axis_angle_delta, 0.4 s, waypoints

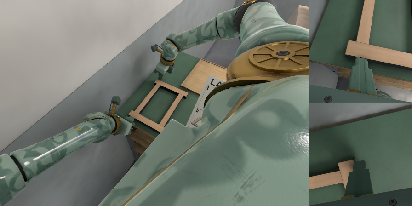R 413 -524 34, 21 3 -98, 12 -99 0, 0. L 365 -247 29, 7 -65 -75, -99 -12 1, 0. Base. Head -52 54. Camera 84 -58 604, 36 -45 -81, -78 -62 0

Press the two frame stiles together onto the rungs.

right position: -5.0 3.7 5.6; rotation: -0.74 -0.61 -0.29 0.1; gripper: 4.0
left position: 0.0 0.3 5.1; rotation: 0.93 -0.36 0.06 0.1; gripper: 4.0
base: 0.0 0.0 0.0
